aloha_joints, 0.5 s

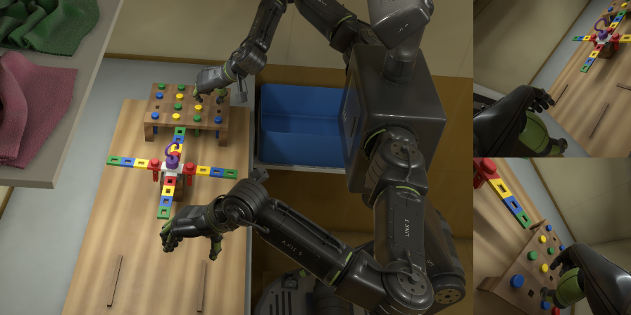R joints 110 52 -119 129 49 -84 76, 444 -254 136, 1 -38 -92, 100 0 1, 22, tips 15 21 124, 15 73 125, 6 44 74, -10 40 65, -21 39 59. L joints 96 84 -82 113 93 -67 4, 437 355 230, 0 2 -100, -90 44 1, 66, tips 15 -6 124, 21 -87 125, 4 -87 125, -13 -87 121, -27 -87 110. Torso joints 432. Base. Camera 388 1103 1161, -2 -74 -67, -100 -3 6
[1.684, 1.474, -1.428, 1.977, 1.627, -1.162, 0.066, 0.69, 0.015, -0.006, 0.124, 0.021, -0.087, 0.125, 0.004, -0.087, 0.125, -0.013, -0.087, 0.121, -0.027, -0.087, 0.110, 1.912, 0.905, -2.077, 2.256, 0.850, -1.466, 1.326, 0.23, 0.015, 0.021, 0.124, 0.015, 0.073, 0.125, 0.006, 0.044, 0.074, -0.010, 0.040, 0.065, -0.021, 0.039, 0.059, 0.432, 0.000, 0.000, 0.000]

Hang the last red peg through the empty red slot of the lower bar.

[1.684, 1.471, -1.428, 1.973, 1.627, -1.162, 0.065, 0.69, 0.015, -0.006, 0.125, 0.021, -0.087, 0.125, 0.004, -0.087, 0.125, -0.013, -0.087, 0.121, -0.027, -0.090, 0.109, 1.864, 1.157, -2.172, 2.323, 0.598, -1.506, 1.115, 0.23, 0.016, 0.022, 0.124, 0.015, 0.073, 0.125, 0.006, 0.044, 0.074, -0.010, 0.040, 0.065, -0.021, 0.039, 0.059, 0.432, 0.000, 0.000, 0.000]
